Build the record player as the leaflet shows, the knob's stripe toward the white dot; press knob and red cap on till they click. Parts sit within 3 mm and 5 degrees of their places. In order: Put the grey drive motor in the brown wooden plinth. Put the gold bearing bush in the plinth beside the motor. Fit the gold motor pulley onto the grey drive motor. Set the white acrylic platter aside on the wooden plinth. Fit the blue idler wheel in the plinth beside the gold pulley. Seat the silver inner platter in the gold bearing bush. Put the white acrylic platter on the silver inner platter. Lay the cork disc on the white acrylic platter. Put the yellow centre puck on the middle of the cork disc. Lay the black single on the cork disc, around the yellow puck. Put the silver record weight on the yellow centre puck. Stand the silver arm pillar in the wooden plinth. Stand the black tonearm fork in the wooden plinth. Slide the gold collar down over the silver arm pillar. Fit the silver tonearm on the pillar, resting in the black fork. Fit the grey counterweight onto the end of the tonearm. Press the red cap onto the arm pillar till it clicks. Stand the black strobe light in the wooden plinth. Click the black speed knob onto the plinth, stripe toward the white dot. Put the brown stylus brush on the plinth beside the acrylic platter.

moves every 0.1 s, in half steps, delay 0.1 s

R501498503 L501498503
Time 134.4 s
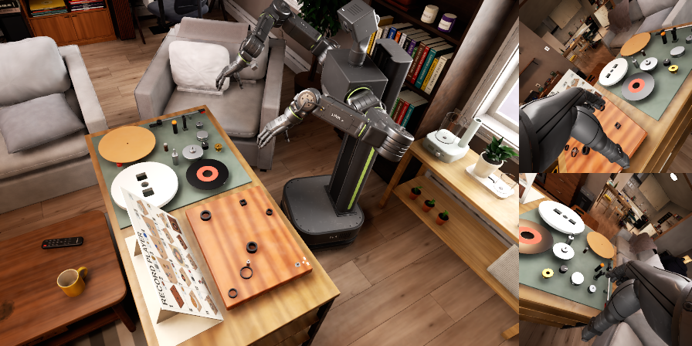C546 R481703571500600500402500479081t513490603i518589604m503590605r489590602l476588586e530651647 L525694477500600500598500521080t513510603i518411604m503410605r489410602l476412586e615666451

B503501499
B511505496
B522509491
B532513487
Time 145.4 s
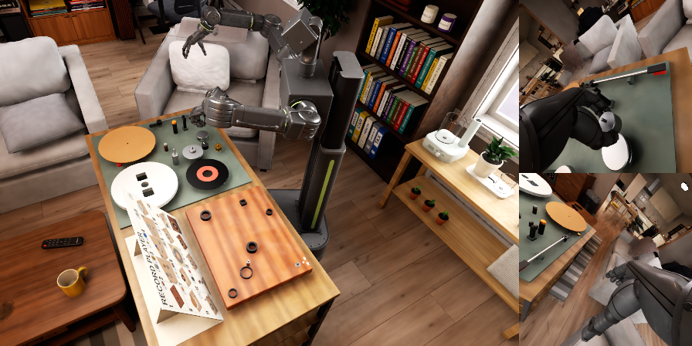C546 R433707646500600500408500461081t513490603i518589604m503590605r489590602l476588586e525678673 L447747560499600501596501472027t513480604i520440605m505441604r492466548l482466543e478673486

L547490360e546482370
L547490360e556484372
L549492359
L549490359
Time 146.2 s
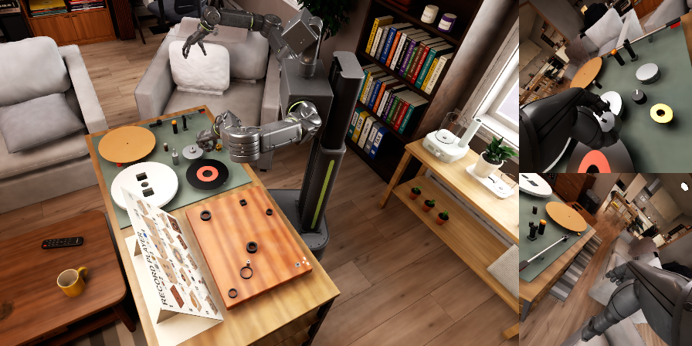C546 R433707646500600500408500461081t513490603i518589604m503590605r489590602l476588586e525678673 L462743515499600501596501472027t513480604i520440605m505441604r492465547l482465542e500670443

L549492359e666568391
L549492359e677570413
L549492359
L550492361
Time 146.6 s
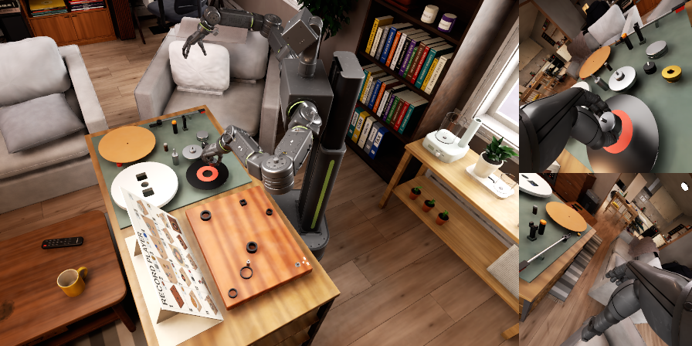C546 R433707646500600500408500461081t513490603i518589604m503590605r489590602l476588586e525678673 L469742493499600501596501472027t513480604i520440605m505441604r492465547l482465542e526680424

L548492362
L548492362
L547492360
L547492360
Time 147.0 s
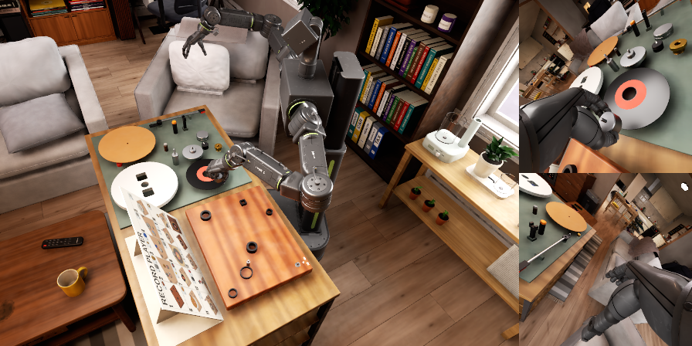C546 R433707646500600500408500461081t513490603i518589604m503590605r489590602l476588586e525678673 L476740471499600501596501472027t513480604i520440605m505441604r492465547l482465542e556692418

L549492359e614552533
L549492359e594542533
L550490361e575534532
L548490362e560526527
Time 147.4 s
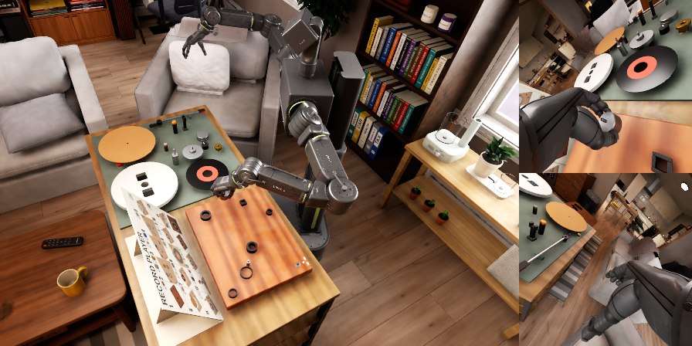C546 R433707646500600500408500461081t513490603i518589604m503590605r489590602l476588586e525678673 L483739451499600501596501472027t513480604i520440605m505441604r492465547l482465542e576701423

L548490362e544520523
L547490360e531516517
L549492359e519512512
L549492359e511494504
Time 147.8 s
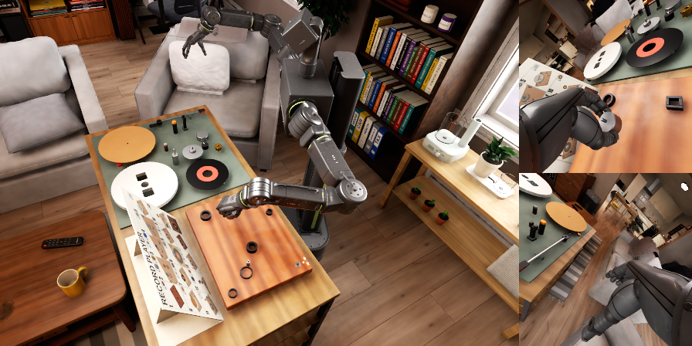C546 R433707646500600500408500461081t513490603i518589604m503590605r489590602l476588586e525678673 L491738426499600501596501472027t513480604i520440605m505441604r492465547l482465542e585705427

L550490361e505468495
L548490362t502487497i499508499r499499500e495458489
L546490364e489454486
L543492369e477454483
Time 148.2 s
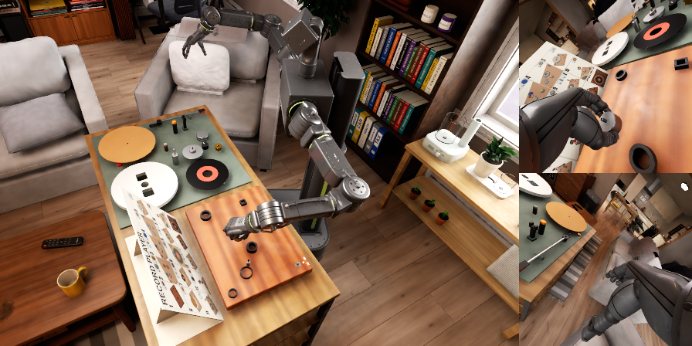C546 R433707645500600500408500461081t513490603i518589604m503590605r489590602l476588586e525678673 L498736404499600501596501472027t513480604i520440605m505441604r491464547l482465542e586702427

L540504382e474460484
L535524402e472476486
L526542428e477490491
L518556455
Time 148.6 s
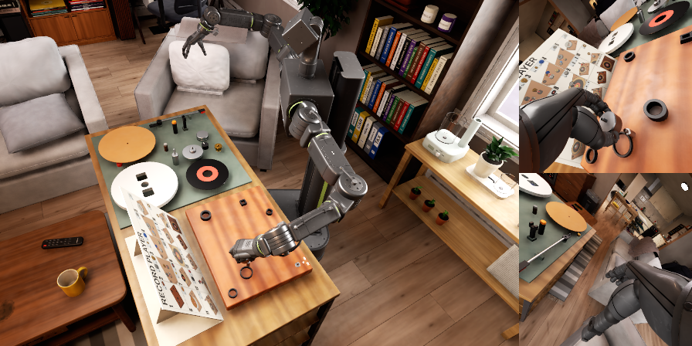C546 R433707645500600500408500461081t513490603i518589604m503590605r489590602l476588586e525678673 L504737387499600502596501472027t514480604i520440605m505441604r491464547l482465542e582696424

L509550477
hold
L502512500
hold
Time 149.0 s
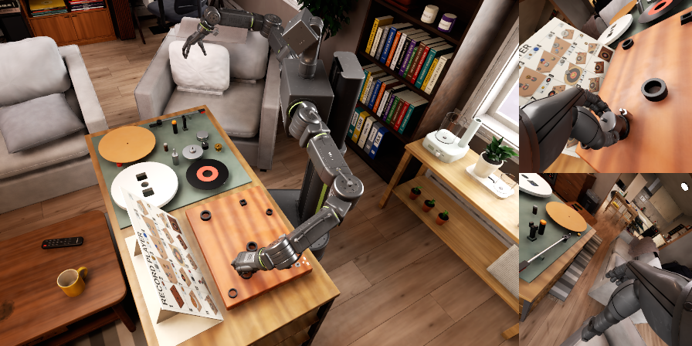C546 R433707645500600500408500461081t513490603i518589604m503590605r489590602l476588586e525678673 L506745381500600501596501472027t514480604i520440605m505441604r491464547l482465542e580696423

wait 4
L502498501
L503498503
hold
hold
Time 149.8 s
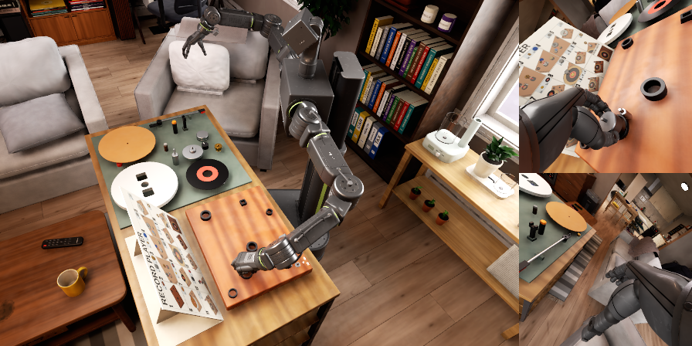C546 R433707645500600500408500461081t513490603i518589604m503590605r489590602l476588586e525678673 L506746381500600501596500472027t514480604i520440605m505441604r491464547l482465542e580696423

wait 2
L500502502
L500504500
L500508500
L500510500
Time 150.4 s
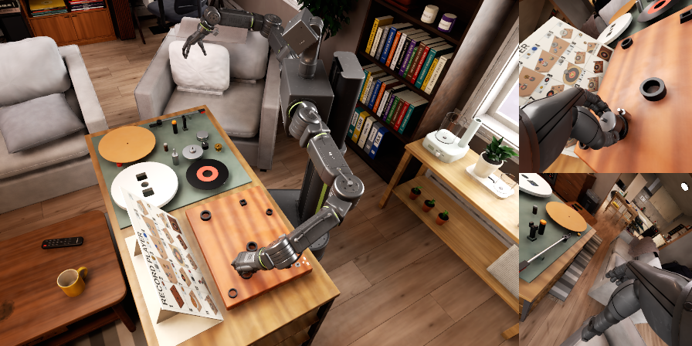C546 R433707645500600500408500461081t513490603i518589604m503590605r489590602l476588586e525678673 L506746382500600501596500472027t514480604i520440605m505441604r491464547l482465542e580696423

L500510500t500487497
L502510501
L502510501
L502512501
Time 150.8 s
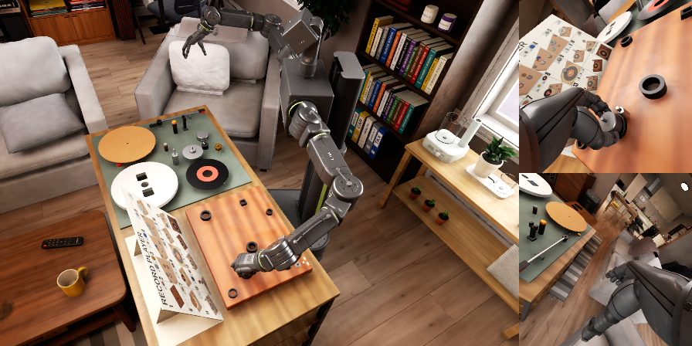C546 R433707645500600500408500461081t513490603i518589604m503590605r489590602l476588586e525678673 L505748381500600501596500472027t513481604i520440605m505441604r491464547l482465542e580697423

hold
L502498500
hold
hold
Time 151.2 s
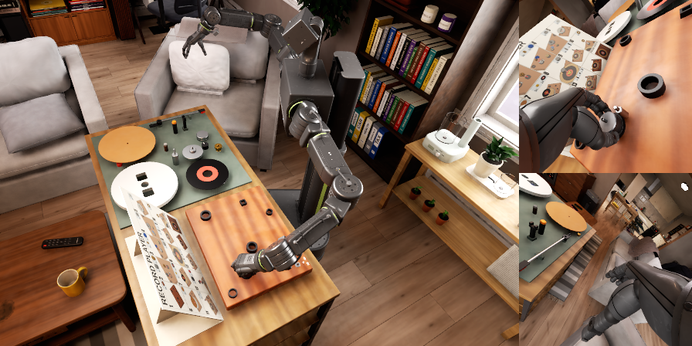C546 R433707646500600500408500461081t513490603i518589604m503590605r489590602l476588586e525678673 L506749382500600500596501472027t513481604i520440605m505442604r491464547l482465542e580697423

hold
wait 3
L500502500498500499500
L500506500
L500508500
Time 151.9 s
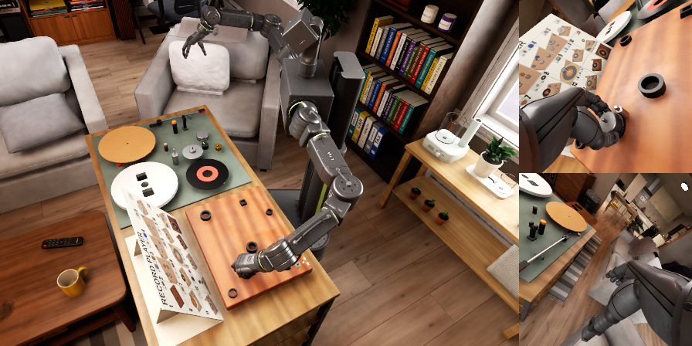C546 R433707645500600500408500461081t513490603i518589604m503590605r489590602l476588586e525678673 L506749381500600500596500472027t513481604i520440605m505441604r491464547l482465542e580697423

Lt501485496m500504499
L502508500500500498500
L502500500500500500500
hold
hold
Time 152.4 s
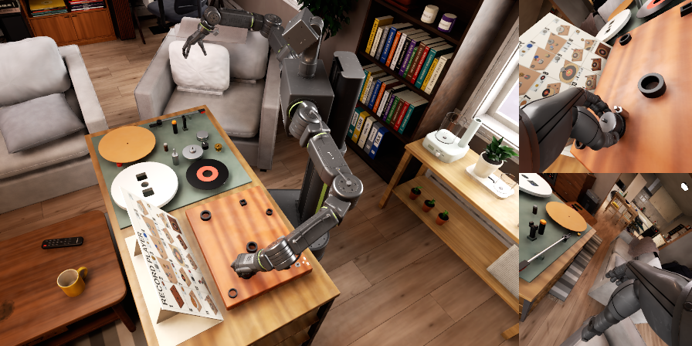C546 R433707646500600500408500461081t513490603i518589604m503590605r489590602l476588586e525678673 L505749382500600499596500473027t513481604i520440605m505442604r491464547l482465542e580696423

hold
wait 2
L502498500
L502494500
L502490500
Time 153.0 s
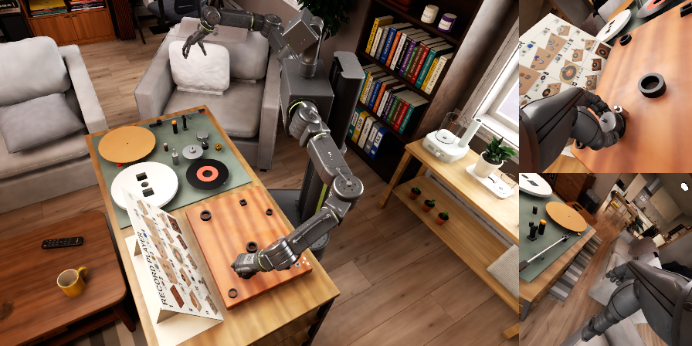C546 R433707646500600500408500461081t513490603i518589604m503590605r489590602l476588586e525678673 L506749381500600500596500473027t513481604i520440605m506441604r491464547l482465542e580697423

L502486500
hold
L500490500500500498500
L500496500499500496500
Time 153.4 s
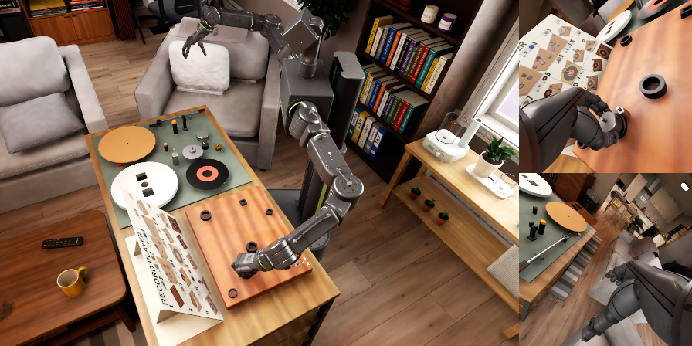C546 R433707645500600500408500461081t513490603i518589604m503590605r489590602l476588586e525678673 L506747381500600500596500473027t513481604i520440605m506441605r491464547l482465542e580696423

L500502500
L500508502
L502510501
L502512501
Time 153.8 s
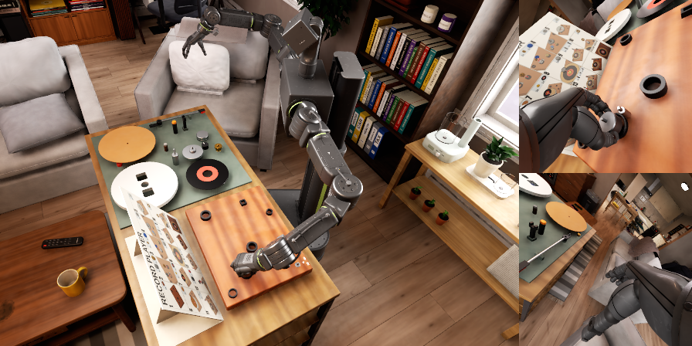C546 R433707645500600500408500461081t513490603i518589604m503590605r489590602l476588586e525678673 L505747381502600499596498472027t513481604i520440605m506441605r491464547l482465542e579696423

L502514500
L500514500
L502498500
hold
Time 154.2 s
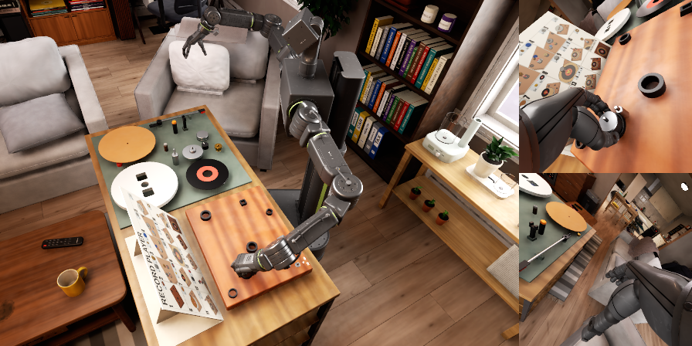C546 R433707646500600500408500461081t513490603i518589604m503590605r489590602l476588586e525678673 L506749381501600499596498473027t513481604i520440605m506442604r491464547l482465542e579696423

L501498498
hold
hold
hold
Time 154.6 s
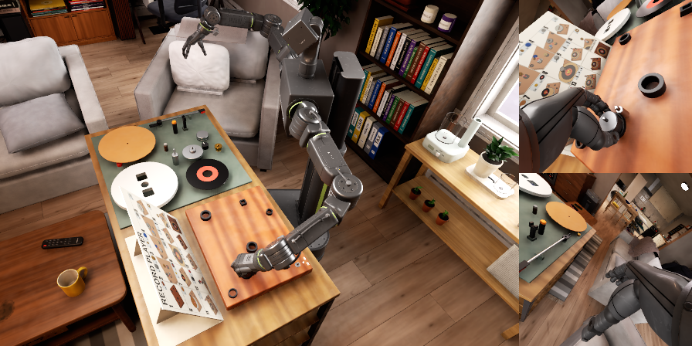C546 R433707645500600500408500461081t513490603i518589604m503590605r489590602l476588586e525678673 L506749381502600499596498472027t513481604i520440605m506441604r491464547l482465542e579696423

Lt501491499i499505499m500503500
Lt500499500i500501500m500501500
Lt500501500i500499500m500499500
Lt500501500i500498500m500498500
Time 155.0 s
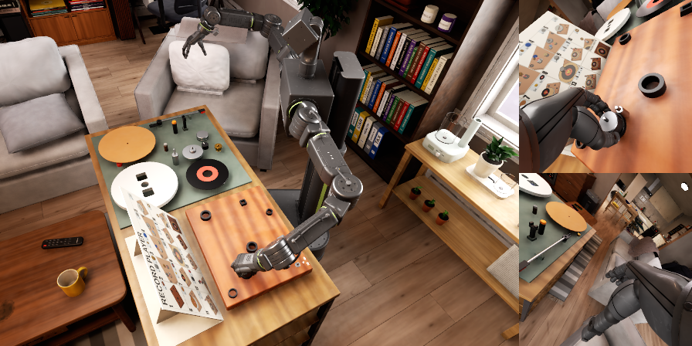C546 R433707646500600500408500461081t513490603i518589604m503590605r489590602l476588586e525678673 L505748381502600499596498472029t514482604i520440606m506441605r491464547l482465542e579696423

Lt500501500i500498500m500497500
Lt500502500i500497500m500497500
Lt499505500i500495500m500494500r500501502l500501502
Lt499504500i500496500r500502503
